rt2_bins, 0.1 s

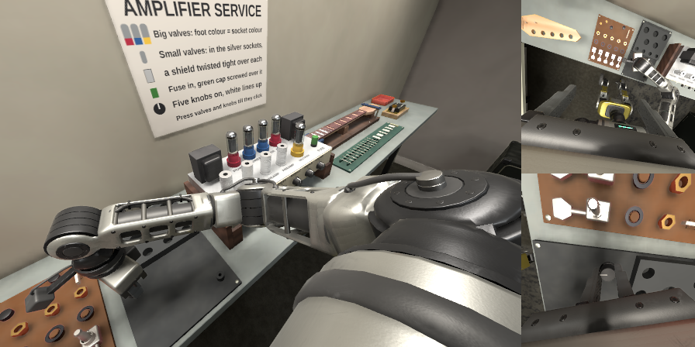R 431 -18 39, 5 0 -100, 96 27 5, 24. L 373 155 578, 0 0 -100, 0 -100 0, 110. Base. Head -48 38. Camera 98 -64 498, 53 -59 -61, -74 -67 0

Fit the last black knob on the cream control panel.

0 126 123 130 126 122 141 255 128 128 128 128 128 128 0 128 128 128 128 128
